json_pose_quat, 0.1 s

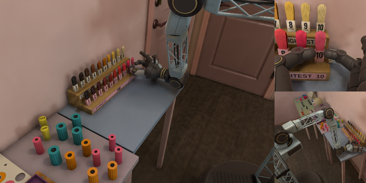R 779 -333 863, 93 -36 -6, -36 -93 2, 15, tips 0 -21 158, 30 99 175, 0 17 160, -30 103 174. Camera 582 703 1464, 13 -79 -60, -98 -19 5
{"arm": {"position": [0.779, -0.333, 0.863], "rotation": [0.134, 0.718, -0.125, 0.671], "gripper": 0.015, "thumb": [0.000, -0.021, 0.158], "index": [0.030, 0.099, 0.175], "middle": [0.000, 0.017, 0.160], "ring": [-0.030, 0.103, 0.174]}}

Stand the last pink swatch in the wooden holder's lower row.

{"arm": {"position": [0.778, -0.332, 0.860], "gripper": 0.001, "thumb": [0.000, -0.017, 0.156], "middle": [0.000, 0.010, 0.157], "ring": [-0.030, 0.108, 0.170]}}
